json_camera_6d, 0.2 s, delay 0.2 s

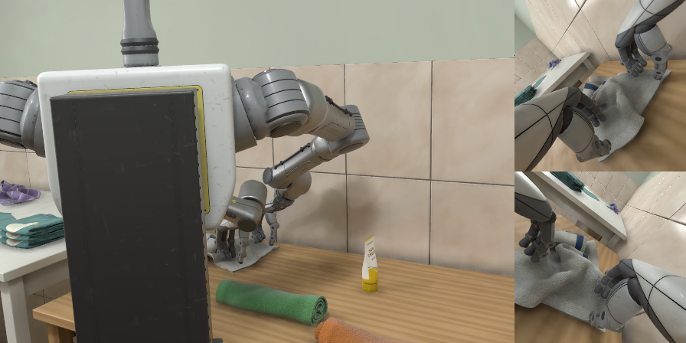R 22 216 1802, 1 97 22, -78 -13 61, 33, tips 14 26 134, 25 75 136, 6 75 136, -11 75 131. L -63 247 1669, 1 97 23, 60 17 -78, 33, tips 15 -26 134, 25 -75 136, 6 -75 135, -11 -75 131. Base. Camera 592, -5 -98 -19
{"right": {"position": [0.022, 0.216, 1.802], "rotation": [-0.622, 0.180, -0.762, -0.783, -0.133, 0.608], "gripper": 0.033, "thumb": [0.014, 0.026, 0.134], "index": [0.025, 0.075, 0.136], "middle": [0.006, 0.075, 0.136], "ring": [-0.011, 0.075, 0.131]}, "left": {"position": [-0.063, 0.247, 1.669], "rotation": [0.797, -0.149, 0.585, 0.604, 0.175, -0.778], "gripper": 0.033, "thumb": [0.015, -0.026, 0.134], "index": [0.025, -0.075, 0.136], "middle": [0.006, -0.075, 0.135], "ring": [-0.011, -0.075, 0.131]}, "base": [0.000, 0.000, 0.000]}

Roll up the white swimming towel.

{"right": {"position": [0.022, 0.225, 1.804], "rotation": [-0.614, 0.178, -0.769, -0.789, -0.094, 0.608], "gripper": 0.032, "thumb": [0.014, 0.026, 0.134], "index": [0.025, 0.075, 0.136], "middle": [0.007, 0.075, 0.136], "ring": [-0.011, 0.075, 0.131]}, "left": {"position": [-0.063, 0.255, 1.672], "rotation": [0.789, -0.155, 0.594, 0.613, 0.137, -0.778], "gripper": 0.032, "thumb": [0.014, -0.026, 0.134], "index": [0.025, -0.075, 0.136], "middle": [0.007, -0.075, 0.135], "ring": [-0.011, -0.075, 0.131]}, "base": [0.000, 0.000, 0.000]}
